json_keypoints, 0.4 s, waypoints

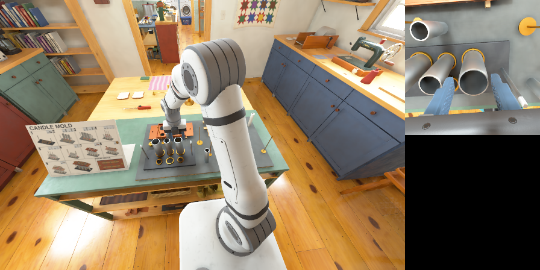R 498 218 156, 0 0 -100, 1 -100 0, 52. Base. Head -7 49. Camera 1 141 739, 65 -8 -75, -12 -99 0
{"arm": {"points": [498.4, 218.0, 275.6, 498.2, 254.2, 155.7, 498.8, 182.5, 155.5]}, "base": [0.0, 0.0, 0.000], "head": [-0.122, 0.855]}

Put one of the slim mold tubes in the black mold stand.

{"arm": {"points": [547.3, 261.0, 308.1, 540.7, 294.5, 188.2, 554.3, 228.5, 188.0]}, "base": [0.1, 0.0, 0.000], "head": [-0.120, 0.855]}
